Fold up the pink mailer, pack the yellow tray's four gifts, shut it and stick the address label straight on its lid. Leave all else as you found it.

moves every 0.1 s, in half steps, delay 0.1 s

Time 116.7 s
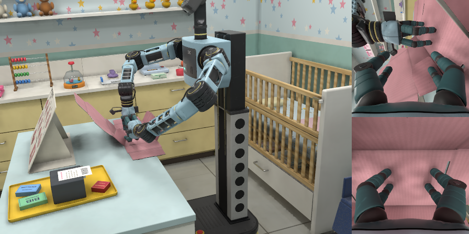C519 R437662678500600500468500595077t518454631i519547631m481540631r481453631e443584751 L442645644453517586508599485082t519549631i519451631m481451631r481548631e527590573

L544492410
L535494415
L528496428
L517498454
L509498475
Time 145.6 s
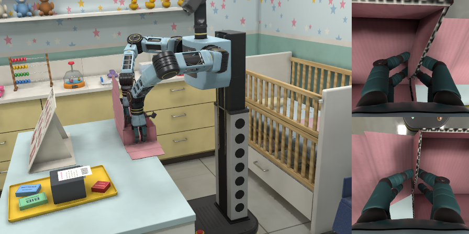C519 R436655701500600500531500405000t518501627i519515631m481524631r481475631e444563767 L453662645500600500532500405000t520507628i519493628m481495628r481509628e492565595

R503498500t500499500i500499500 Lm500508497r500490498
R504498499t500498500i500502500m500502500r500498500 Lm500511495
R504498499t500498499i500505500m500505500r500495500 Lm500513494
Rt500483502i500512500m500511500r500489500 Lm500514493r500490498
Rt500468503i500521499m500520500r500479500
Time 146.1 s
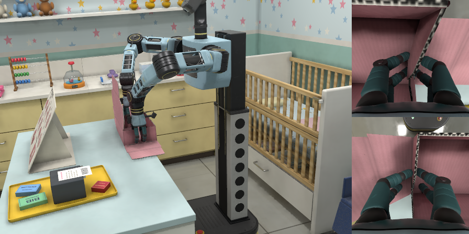C519 R436654701500600500531500405011t518493628i519520632m481529631r481471631e444563768 L453662645500600500532500405000t520507628i519493628m481494628r481508629e492565595

R499488498t500471503m500514500r500485500
R497466500m500506499r500494499
R497438500t500493501m500497500r500501500
R496414501i500501500r500505500
R497398515500492500500
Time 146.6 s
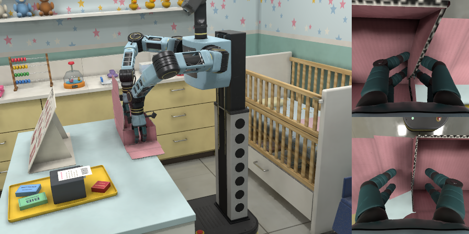C519 R436647701500600500531500405057t518464631i519537631m481539631r481460631e446560770 L453662645500600500532500405000t520507628i519492628m481494628r481508629e492565595

R498390540497480500500t500499500m500498500
R507404571483472498500r500502500
R515434597459474493500
R523466614441480490500
R528486620427486488500
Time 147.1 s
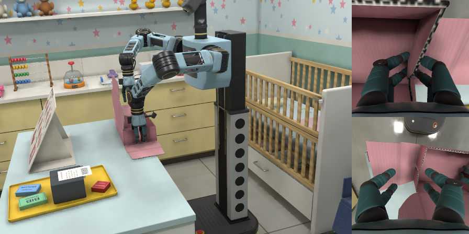C519 R438630715503598483544483412058t518463631i519537631m481537631r481463631e460560795 L453662645499600500532500405000t520507628i519492628m481494628r481508629e492565595

R528496620422488487500 L502526499502500499500
R529500619421490486500e709600606
R527508613421494486500e689590564 L503526498
R527520603421500483500e653566534
R525542587422508477500e601532516
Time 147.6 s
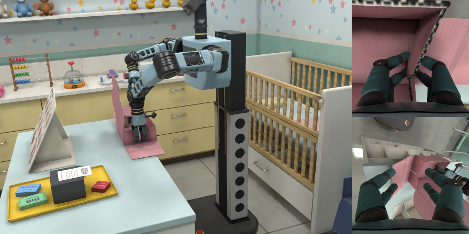C519 R444629737513575435545437437058t518463631i519537631m481537631r481463631e498579816 L453662645499600500532500405000t520507628i519493628m481494629r481508629e492565595

R523564568425516469500e546500507
R519580554429524464500e490486500
R516590546434528460500e445476494
R516594543435532459500e394478481
R514596545438532459500
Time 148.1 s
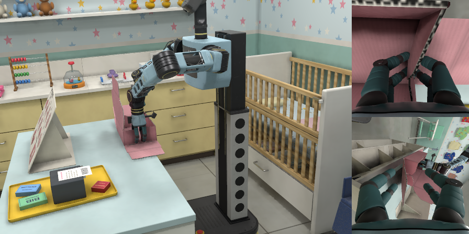C519 R450643748514529405519405474058t518463631i519537631m481537631r481463631e497577816 L453662645499600500532500405000t520507628i519492628m481494629r481508629e492565595

R505598529447532465500
R490600500460526475500e353570414
R480596465475518487500e399594419
R477580434485510494500e441590434
R477558424e474568457
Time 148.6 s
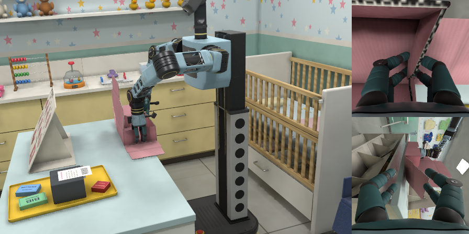C519 R448661748503501400501400499058t518463631i519537631m481537631r481463631e470588802 L453662645499600500532500405000t520507628i519493628m481494629r481508629e492565595

R476532427e493540478
R481514443
R487504467502502499500
hold
hold
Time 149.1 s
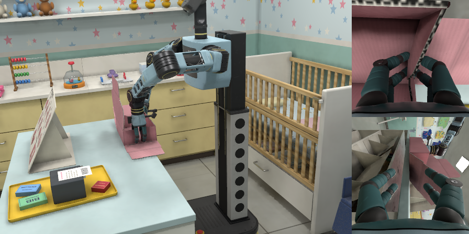C519 R445665739501499400500400501058t518463631i519537631m481537631r481463631e469594799 L453662645499600500532500405000t520507628i519492628m481494629r481508629e492565595

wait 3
R498500494
hold
R496500495
hold
hold
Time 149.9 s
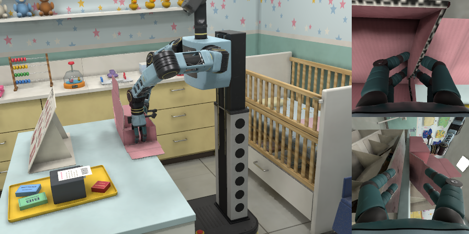C519 R445665738501500400500400500058t518463631i519537631m481537631r481463631e469593799 L453662645499600500532500405000t520507628i519492628m481494629r481508629e492565595

hold
R501484492500490500500
R502468486500478500500e501484507
R502448480500466500500e500476510
R502438476500458500500e499476508
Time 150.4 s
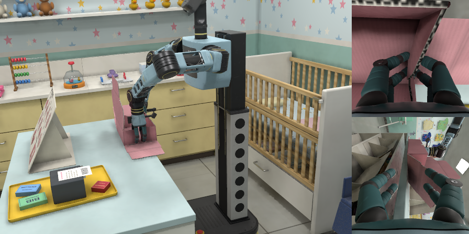C519 R445662737507500400500400500058t518463631i519537631m481537631r481463631e468592799 L453662645499600500532500405000t520507628i519492628m481494629r481508629e492565595

R503436468500454500500
R501436459500454500500
R491438443500462500500
R483440429500472500500
R476446417500486500500
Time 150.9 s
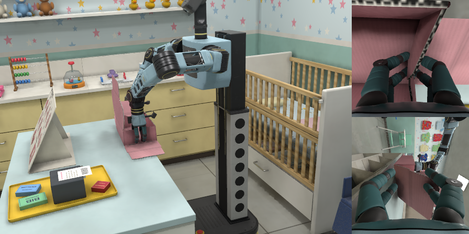C519 R445649728537500407500400500058t518463631i519537631m481537631r481463631e465587798 L453662645499600500532500405000t520507628i519493628m481494629r481508629e492565595

R473452410500498500500
R475468408500506500500
R481486413497510500500
R487502421497514500500
R494512426499514498500
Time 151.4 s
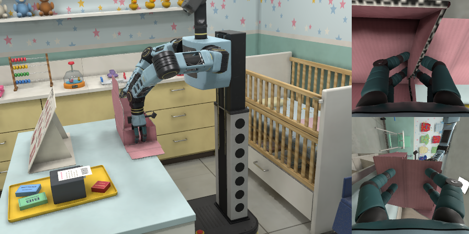C519 R441643713536499407500400501058t518463631i519537631m481537631r481463631e462587795 L453662645499600500532500405000t520507628i519492628m481494629r481508629e492565595

R496508442511512504500
R501502459526508508500m500500499
R504494472538504513500
R506490475544502514500r500499500
R506492475545500516500
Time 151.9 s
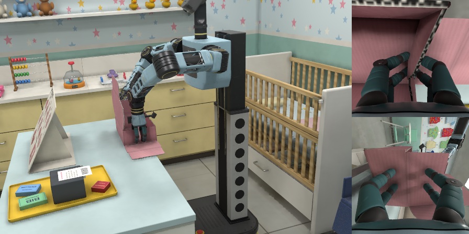C519 R441643704530516406505401485058t518463631i519536631m481537630r481464631e462583796 L453662645499600499532500405000t520507628i519493628m481494629r481508629e492565595

R504494476544500514500m500500501
R506496478545500516500
R506498478545500516500t500501500i500502501
R504500479545500516500e493460498
R504502479545500516500i500501500e488464491
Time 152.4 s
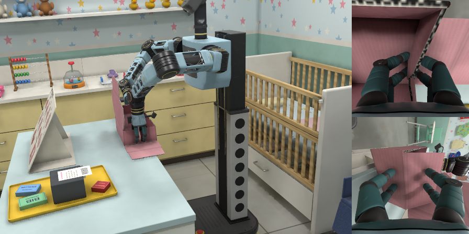C519 R442643701527547416514412456059t518462631i519537631m481536631r481462631e462575798 L453662645499600499532500405000t520507628i519493628m481494629r481508629e492565595

R504504479545500516500m500501500e483466485
R504506479547500514500e477464477
R504510479547500514500e469464463
R502516480545500516500t500501500i500499500r500501501e465458459
R502518483541500514500e467466457
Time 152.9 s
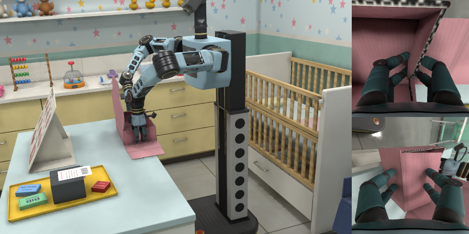C519 R442644698522570432521429433059t518463631i519537631m481537631r481462631e460569796 L453662645499600499532500405000t520507628i519493628m481494629r481508629e492565595

R502518486534500511500e471476459
R501514489523500507500e480486470
Re488496481
Ri500501500r500502500
hold
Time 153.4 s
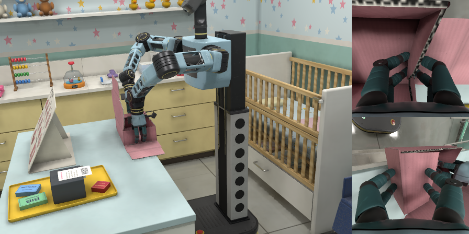C519 R443647697517582446525443422058t518463631i519536631m481537631r481462632e455564789 L453662645499600499532500405000t520507628i519493628m481494629r481508629e492565595

hold
hold
R499510493518500507500t500507499i500490499m500491499r500510498e486488478
R501514492536500510500e472484451
R499520488551500516500t500505499m500491499r500508499e463484435
R499522488555500518500t500504500e460492422
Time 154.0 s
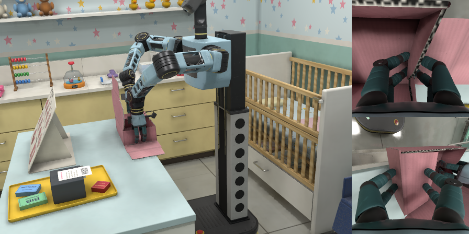C519 R443648697515588455527453416051t518466630i519533630m481533631r481465631e451562784 L453662645499600499532500405000t520507628i519493628m481494629r481508629e492565595

R495522491550502519500i500496500m500496500e464494424
R492522493543502517500m500498500e469490420
R492522496535502513500e476490433
R492520499531500511500
R493520501526500508500
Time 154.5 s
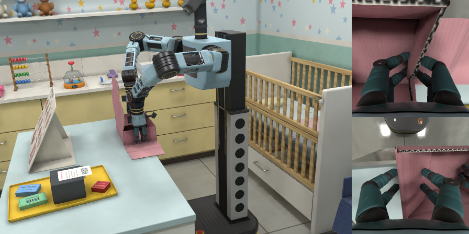C519 R442651696505599484530483406045t518468631i519529630m481529630r481469631e446560770 L453662645499600500532500405000t520507628i519493628m481494629r481508629e492565595

R492518503521500507500i500498500m500498500
R494518505516500505500t500506499i500492499m500492499r500508499
R492516506514500505500
R492514506511500504500t500506499i500493499m500493499r500506499
R492512506t500505500i500493499m500494499r500506499
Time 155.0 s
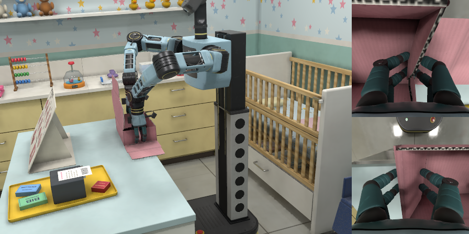C519 R441655697501600497530496405035t518474630i519525630m481525630r481475630e444560764 L453662645499600500532500405000t520507628i519492628m481494629r481508629e492565595

Ri500494499m500494499
Rt500504500i500494499m500494499r500505499
R497502500t500504499i500492499m500493499r500506499
R499500498t500505500i500491499m500492499r500508499 L499500498500500500500
Rt500506499i500491498m500491498r500509498
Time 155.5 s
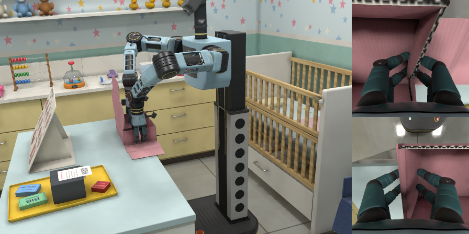C519 R440656698500600499530499405023t518480630i519519629m481519629r481480629e444561763 L453662645499600500532500405000t520507628i519492628m481494629r481508629e492565595

Rt500507499i500491498m500491498r500511498
Rt500508498i500491497m500491498r500512497 Lm500508496r500488494
Rt500509497i500491497m500491497r500513496 L503504500m500511494r500484492
Rt500509497i500490497m500491497r500514495 Lm500514492
Rt500509497i500491497m500491497r500515495 Lm500516491
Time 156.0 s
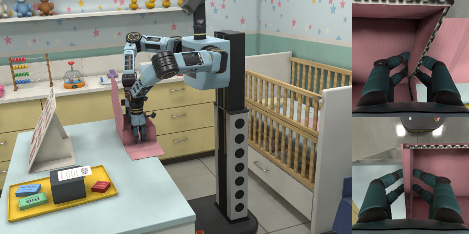C519 R439656698500600499530499405009t518485629i519510628m481510628r481485629e444560764 L453662645499600499532500405000t520508629i519493629m481494629r481508630e492564595

Rt500509497i500491497m500491497r500515494
Rt500510497i500491496m500491496r500516493
R503502498t500510496i500489495m500490495r500517492
R502504499t500511496i500488495m500488495r500518492e499514506
R500506503t500511495i500487494m500487494r500519491e500520513
R496506505t500512495i500486493m500486493r500520490e500524513
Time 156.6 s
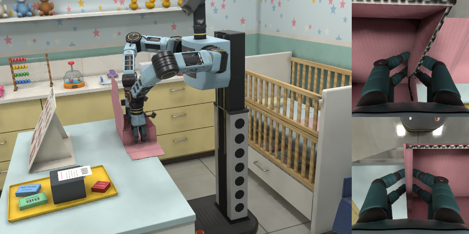C519 R439656699500600499530499405004t518488629i519508628m481508628r481488629e444561764 L453662645499600499532500405000t520508629i519493629m481494629r481508630e492564595

R498508507i500484492m500485492r500521490e500518510
R496508508t500513494i500483491m500483491r500521489e501512507
R498508507502500499500t500513494i500482490m500482490r500522488
Rt500514493i500480489m500480489r500523487
hold
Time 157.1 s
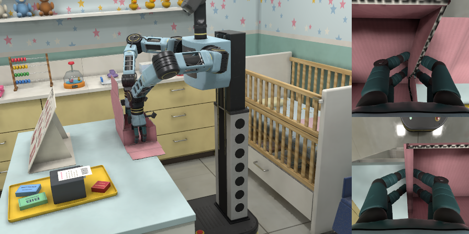C519 R439656699500600499530499405003t518489628i519508628m481509628r481489628e444563766 L453662645499600500532500405000t520507629i519493629m481494629r481508630e492564595

Rt500515493i500478487m500478487r500524486
Rt500516492i500477486m500477486r500525485
Ri500476485m500476485r500526484
R499508506500500500500t500517491i500475484m500475484r500527483
R501506502i500474484m500474484r500528483
R503502500t500518490i500474483m500473483r500529481
R504500499t500519490i500473482m500473482r500530480
R506500498t500520489i500472481m500472481r500531479
Ri500471480m500471480r500532478
Rt500521488i500470479m500470479r500532477
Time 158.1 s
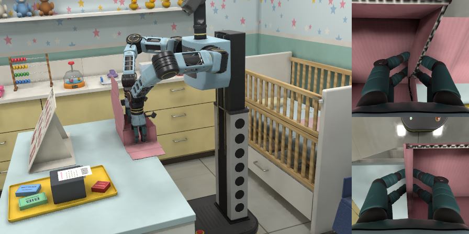C519 R439656699500600499530499405003t518489628i519508628m481508628r481489628e444563766 L453662645499600500532500405000t520508629i519493629m481494629r481508630e492564595

R503500498i500469478m500469478r500533476
Rt500522487i500469477m500469477r500534475
hold
Rt500519489i500473481m500473481r500530479
Rt500508496i500488494m500488494r500514493
Rt500499500i500501500m500501500r500499500
Rt500497500i500503500m500503500r500497500
Rt500496500i500505500m500505500r500496500
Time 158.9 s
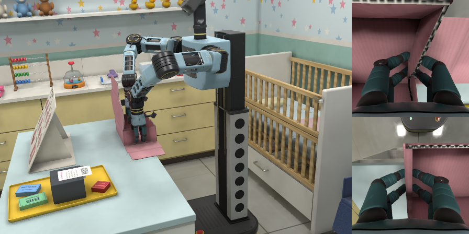C519 R439656699500600499530499405007t518486629i519510628m481510628r481486629e444563765 L453662645499600500532500405000t520507629i519493629m481494629r481508630e492564595

Rt500493501i500510502m500510502r500493501
Rt500492502i500512502m500512502r500492502
Ri500512503m500512503
R501500502t500498501i500509502m500509502r500497501
Ri500506502m500506502r500499501
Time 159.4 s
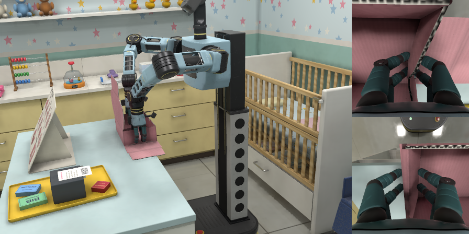C519 R439656699500600499530499405030t518478631i519524631m481524631r481478630e444563765 L453662645499600500532500405000t520507629i519493629m481494629r481508630e492564595

Ri500503501m500503501
R500488500i500501500
R497472500i500499500m500499500
R494452499t500499500i500498499m500497499
R493438501i500496499m500496499
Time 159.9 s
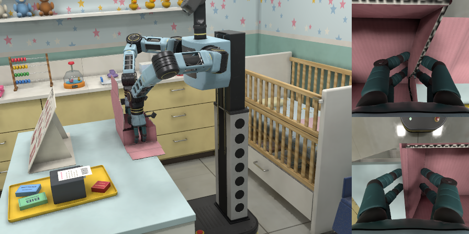C519 R439653699500600499530499405034t518478631i519528632m481528632r481478631e444562766 L453662645499600500532500405000t520507629i519493629m481494629r481508630e492564595

R492430499i500495499m500495499
R490430500i500495499m500495499
R488444514i500495499m500495499
R485464529t500502500i500495499m500495499r500505499
R489492534t500505499i500493498m500493498r500510497
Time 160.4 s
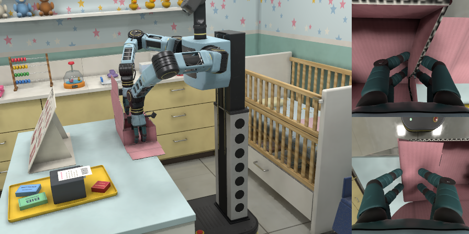C519 R437641700500600499530499405028t518477631i519522631m481522631r481478631e446557771 L453662645499600500532500405000t520507629i519493629m481494629r481508630e492564595

R490514526t500500501i500501501m500501501r500499500
R495526514t500498501m500503501
R498528504
R501520502t500499500i500503501 L500498500
Ri500504501 L500490500
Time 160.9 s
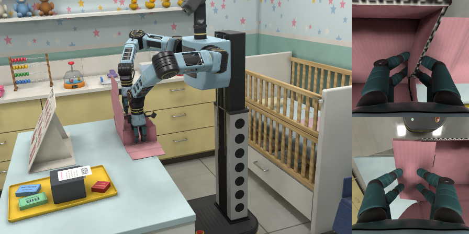C519 R435642703500600499530499405026t518477631i519520630m481520630r481478631e447558773 L453662645499600500532500405000t520507629i519493629m481494629r481508630e492564595

R500518503m500504501 L498484501
Ri500506502 L498478501
Ri500507503m500506502 L498482501
Ri500509503m500507503
Ri500510504m500508504
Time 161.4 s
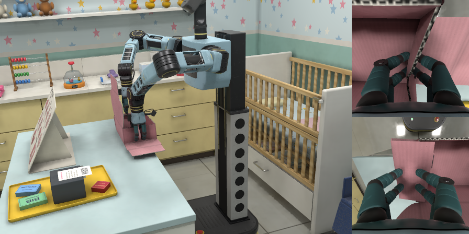C519 R435643703501600498531498405024t518477631i519518629m481518629r481478631e447559774 L453659645499600500532500405000t520507629i519492629m481494629r481508630e493563594

Ri500511504m500510504
Ri500512504m500511504
Ri500513504m500512504
Ri500514505m500513504
Rt500497500i500518504m500517504r500497500
R503510498t500486500i500533502m500531502r500485500 L499502498
R505502496t500486500i500536501m500534501 L499508498502502499500
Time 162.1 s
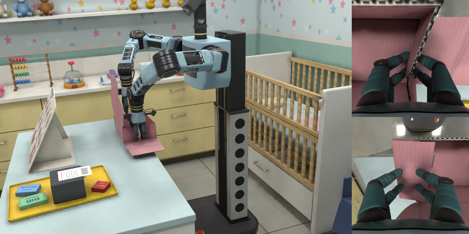C519 R435642704500600498531498405026t518477631i519519630m481519630r481477631e447559774 L453659645499600500532500405000t520507629i519492629m481494629r481508630e493563594

R504490499i500537499m500535499 L499514498
R505476504497500500500i500532498m500530498 L500518503
R505474516485500497500i500521497m500519497e521496547 L502520503
R508478529467500490500i500496500m500494500e539512583 L504524502
R509490538455500484500i500483501m500483501 L504524502
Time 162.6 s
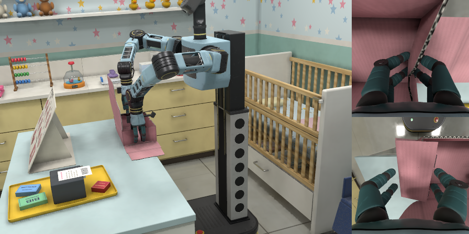C519 R436639704502600494531494405079t518463631i519558630m481557630r481463631e450558780 L452662645500600500531500405000t521508629i519493629m481495629r481509630e492565595

R508500539447500480500i500481501m500482501 L503526500m500505497
R507504538444500480500i500487500 Lm500509495
R505508536444500480500i500493500 Lm500513494
R502512529442500481500 Lm500515493
R498520524442500481500 Lm500515492
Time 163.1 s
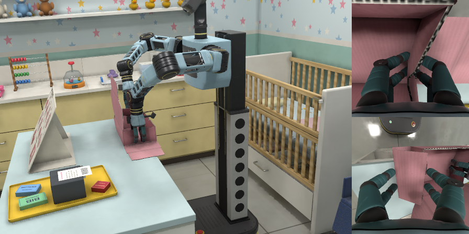C519 R438639711512592462528460413060t518463631i519539631m481538631r481463631e461566797 L452662645500600500531500405000t520508629i519492629m481493629r481508629e492565595

R495526519442500481500m500499500 Lm500516491
R492530519442500481500
R491530517442500481500
R492532516442500481500
R495530506442502481500
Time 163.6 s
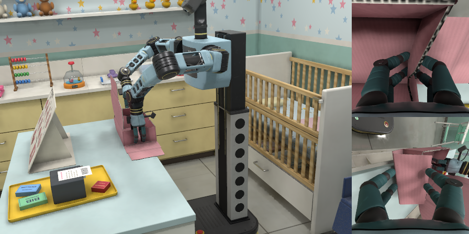C519 R438643714523568430521426436059t518463631i519538631m481537631r481463631e470573805 L452662645500600500531500405000t520508629i519493629m481494628r481508629e492565595

R499530493444502483500
R503524478449502484500
R505520468457502487500
R505512471471502492500
R505506481484502495500
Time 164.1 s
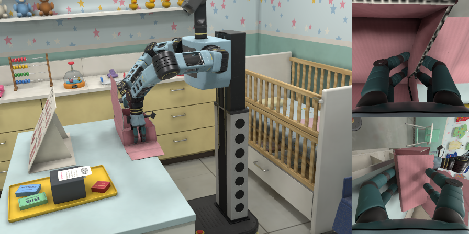C519 R438648713529535411511406466059t518463631i519537631m481537631r481463631e467581801 L452662645500600500531500405000t520508629i519493629m481494628r481508629e492565595

hold
hold
hold
hold
R499490486507500502500
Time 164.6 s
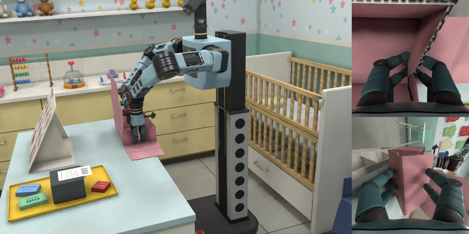C519 R439648710529528409509404473059t518463631i519537631m481537631r481463631e465584799 L452662645500600500531500405000t520508629i519493629m481494628r481508629e492565595

R500480470514500505500
R505472451518500507500
R512470440523500507500e484468492
R514478443531500511500e483462491
R513488455541500514500r500501500
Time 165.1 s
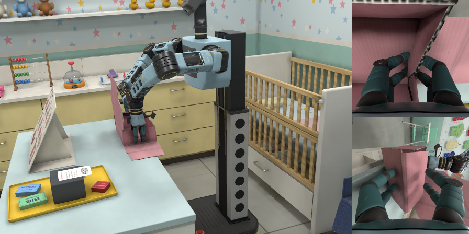C519 R439645705528536411511407465059t518463631i519537631m481537631r481462631e465581799 L452662645500600500531500405000t520508629i519493629m481494628r481508629e492565595

R510496467548500516500t500501500
R508500474552500518500
R507506477553500520500r500502500e468454469
R504512479553500520500e466458463
R504514482548500516500e466472456
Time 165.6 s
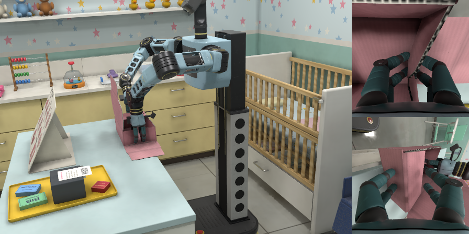C519 R442645698523568430521427435059t518463631i519537631m481537631r481462631e459570794 L452662645500600500531500405000t520508629i519493629m481494628r481508629e492565595

R502514486540500512500t500501499e469474460
R500512490527502509500e478488469
Re489492486
hold
hold
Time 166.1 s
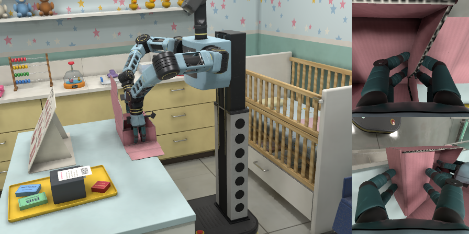C519 R442647696517583447525444421058t518463630i519537631m481537631r481463631e454567789 L452662645500600500531500405000t520508629i519493629m481494628r481508629e492565595

Rt501500501
hold
R499504496510498503500t500501501i500495500m500495500
R501508492526498508500t499500500e479486466
R501514489541500514500i500495500m500495500r500500501
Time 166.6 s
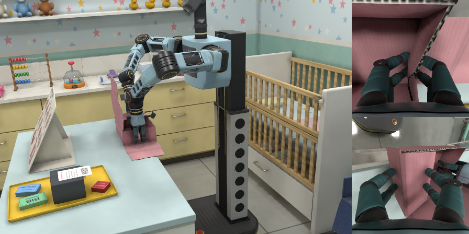C519 R442648696516584449526446420056t519463631i519536631m481535631r481463631e454566789 L452662645500600500531500405000t520508629i519493629m481494628r481508629e492565595

R500518487552500518500i500495500m500495500r500500501
R497518490552500518500i500495500m500495500r500501500
R495518494546500517500i500495500m500501500r500500499
R493518498539500515500t500506500i500492499m500492499r500509499
R493516501533500513500i500492499m500492499r500509499e482498441
